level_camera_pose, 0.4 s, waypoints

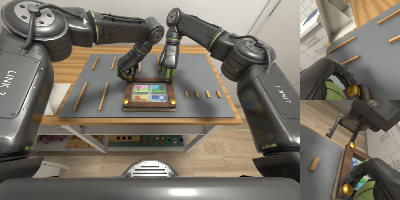R 95 376 409, 1 100 -1, -25 -1 -97, 18, tips 15 31 124, 24 64 125, 6 64 125, -10 40 64, -21 40 57. L -97 375 408, 0 100 -1, 97 1 25, 18, tips 14 -29 124, 24 -63 125, 6 -63 125, -10 -40 63, -21 -39 57. Base. Head 0 54. Camera 450, 0 81 59, 100 0 0
R524594352501600499475499403018t500500500i500500500m500500500r500500500l500500500 L476594352500600499597501525018t500500500i500500500m500500500r500500500l500500500 B500500500 E500500

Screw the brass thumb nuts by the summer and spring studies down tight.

R524594352501600499429500430004t501518494i498488497m500490496r500500495l500500497 L475594352499600499596501472003t503479493i499510497m499509496r500500496l501499498 E501500
